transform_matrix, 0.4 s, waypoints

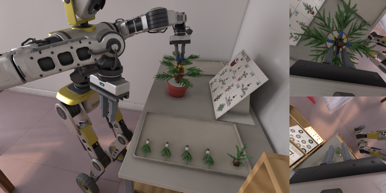R 396 -252 1050, -2 -16 -99, -99 12 0, 25. L 355 398 1019, 22 -22 -95, -72 -70 0, 25. Base. Camera 689 -515 1376, -44 70 -56, 84 54 1
right matrix: -0.114 -0.993 -0.019 0.396 -0.980 0.115 -0.161 -0.252 0.163 0.000 -0.987 1.050; gripper: 0.025
left matrix: 0.661 -0.718 0.218 0.355 -0.683 -0.696 -0.222 0.398 0.311 -0.002 -0.950 1.019; gripper: 0.025
base: 0.000 0.000 0.000

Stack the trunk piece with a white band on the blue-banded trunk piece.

right matrix: -0.113 -0.993 -0.020 0.396 -0.980 0.115 -0.159 -0.252 0.161 0.001 -0.987 1.050
left matrix: 0.660 -0.718 0.219 0.349 -0.682 -0.696 -0.226 0.406 0.315 0.000 -0.949 1.048
